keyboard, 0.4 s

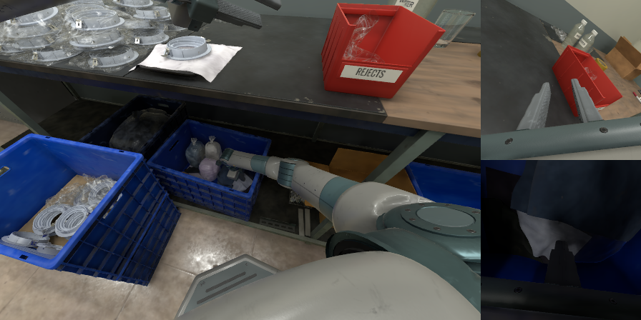R 17 871 578, 28 95 14, 34 -23 91, 0. L 47 68 435, 78 31 54, 58 -67 -46, 40. Camera 1105, 0 77 64, 100 0 0

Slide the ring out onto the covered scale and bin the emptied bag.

R> a2 w5 z4
